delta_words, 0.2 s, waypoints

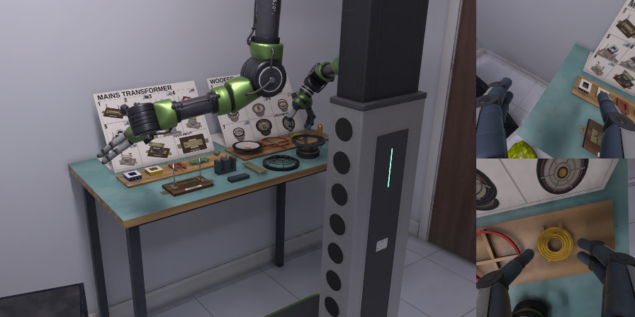R 255 600 1983, -6 99 13, 89 -1 46, 66, tips 0 -42 146, 12 41 147, -12 41 147. L -348 468 1354, -63 61 47, 53 -10 84, 126, tips 0 75 145, 12 -74 147, -12 -74 147. Base. Camera 659, 0 35 94, 100 1 0

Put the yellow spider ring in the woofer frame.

R left 1 down 25 away 2 tipnear 7 tipright 3t500500500i500500500m500500500 L near 1 tipaway 0 B500500499
